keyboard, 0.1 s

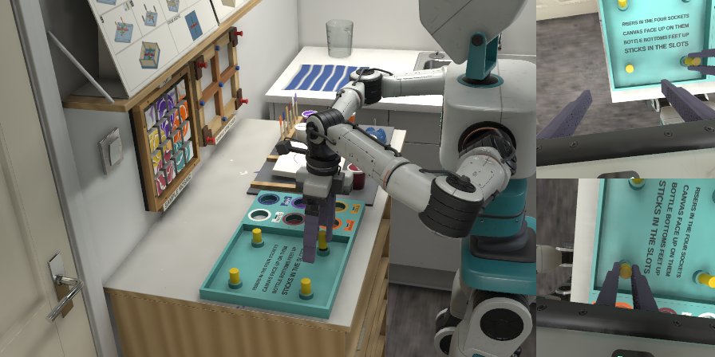R 83 896 1328, -6 98 -19, -96 0 30, 21. L 57 776 1145, -9 100 2, 26 0 96, 128. Base. Camera 953, -3 48 88, 100 6 0

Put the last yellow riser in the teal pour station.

R> f2 x21
